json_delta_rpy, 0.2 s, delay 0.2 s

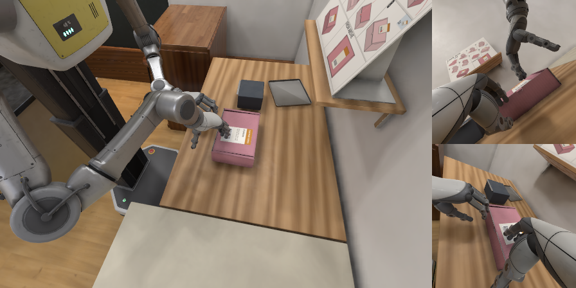R 481 -49 918, -9 -5 -99, 67 74 -10, 104, tips 9 -10 133, 25 113 135, 8 109 136, -12 113 131. L 443 84 875, 69 -6 -72, -72 7 -69, 33, tips 15 -26 134, 25 -75 135, 6 -76 135, -11 -76 131. Base. Camera 642 -453 1478, -18 56 -81, 96 27 -3

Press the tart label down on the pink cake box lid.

{"right": {"position": {"x": 14.4, "y": -26.4, "z": 18.9}, "rotation": {"roll": 1.1, "pitch": -2.0, "yaw": -1.3}}, "left": {"position": {"x": -0.9, "y": 31.6, "z": 28.5}, "rotation": {"roll": 0.2, "pitch": -1.2, "yaw": 0.0}, "grip": 0.57, "thumb": {"thumb_x": 0.0, "thumb_y": 1.7, "thumb_z": -0.2}, "index": {"index_x": 0.0, "index_y": -2.2, "index_z": 0.0}, "middle": {"middle_x": 0.0, "middle_y": -2.1, "middle_z": 0.0}, "ring": {"ring_x": 0.0, "ring_y": -2.1, "ring_z": 0.0}}}
